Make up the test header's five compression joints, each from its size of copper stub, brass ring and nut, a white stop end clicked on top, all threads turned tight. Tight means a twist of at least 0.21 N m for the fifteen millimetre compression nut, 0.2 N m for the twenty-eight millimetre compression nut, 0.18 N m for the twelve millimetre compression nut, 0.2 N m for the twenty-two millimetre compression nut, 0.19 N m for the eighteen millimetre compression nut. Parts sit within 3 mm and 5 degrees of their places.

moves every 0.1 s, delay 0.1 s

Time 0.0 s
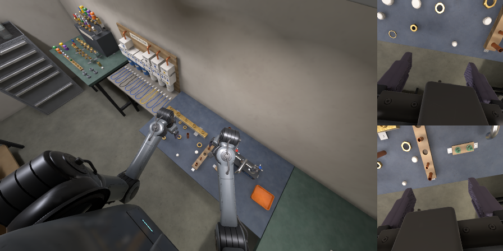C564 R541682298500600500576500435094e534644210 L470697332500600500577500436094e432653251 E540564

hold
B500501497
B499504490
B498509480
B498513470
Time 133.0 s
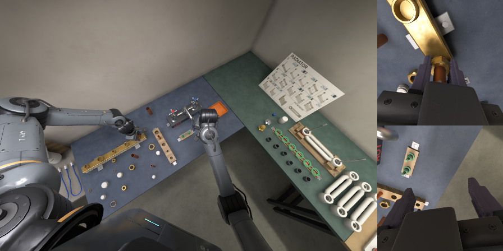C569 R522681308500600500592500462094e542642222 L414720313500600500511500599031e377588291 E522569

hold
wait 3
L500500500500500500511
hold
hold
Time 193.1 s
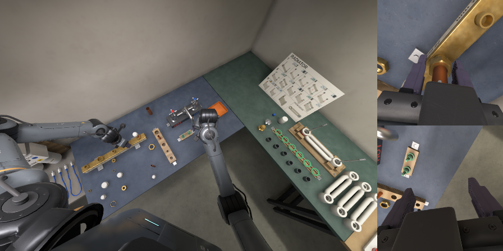C569 R522681308500600500592500462094e542642222 L394720300500600500408500538046e363587275 E522569

L500500500500444500500
L500499501500443500500
L499500499500443500500
L500500499500443500500
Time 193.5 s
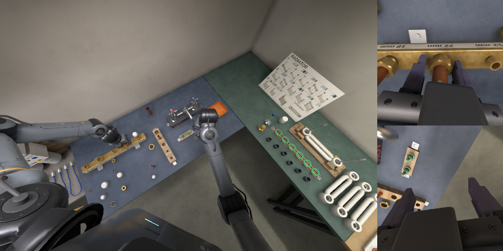C569 R522681308500600500592500462094e542642222 L394720300500600500411500455046e363586275 E522569

L500500500500443500500
L500500501500445500500
L499500500500453500500
L500500500500464500460
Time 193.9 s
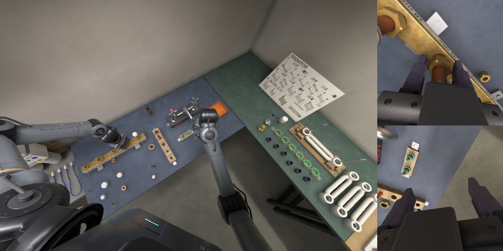C569 R522681308500600500592500462094e542642222 L394720300500600500475500403046e362587274 E522569

L500500500499480500460
L500500500500493500460
L500500500
hold
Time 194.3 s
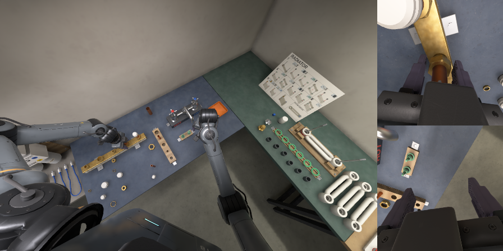C569 R522681308500600500592500462094e542642222 L394720300500600500510500400046e362587274 E522569

L500500500499501500465
hold
hold
L500500499500516500500
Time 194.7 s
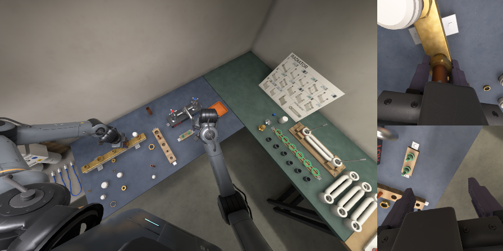C569 R522681308500600500592500462094e542642222 L394720300500600500509500400035e362587274 E522569

L500500499500534500500
L500500499500546500500
L500500499500553500500e502497504
L500500499500555500500
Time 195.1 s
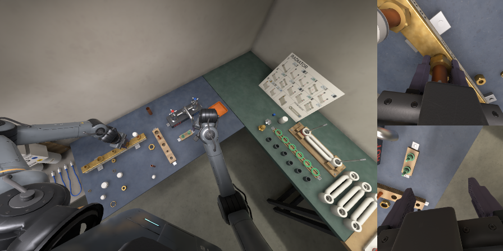C569 R522681308500600500592500462094e542642222 L394720300500600500466500406035e362587274 E522569

L500500500500556500500
L500500499500556500500
L500500499500556500500
L500500499500556500500
